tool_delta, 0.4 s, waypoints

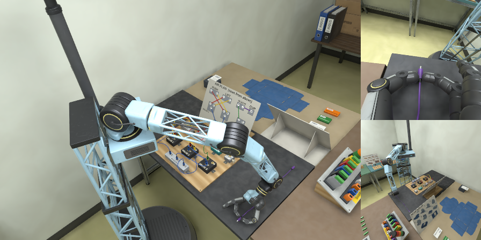R 171 1369 723, -65 63 -42, -64 -15 75, 5, tips 0 -16 158, 30 95 176, 0 12 160, -30 98 175. Camera 1393, -7 66 75, 99 11 0

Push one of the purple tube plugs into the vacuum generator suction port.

R539527451510501518495t500509494i500499500m500484490r500496501
